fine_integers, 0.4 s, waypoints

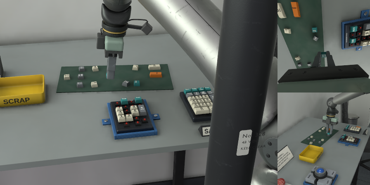R 661 205 62, 2 11 -99, -100 8 -1, 18. Camera -424 318 647, 84 -15 -51, -18 -98 0
66076,20476,6220,-20660,22482,1047,1774

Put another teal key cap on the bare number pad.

57086,16646,6023,-21538,21794,1111,1270
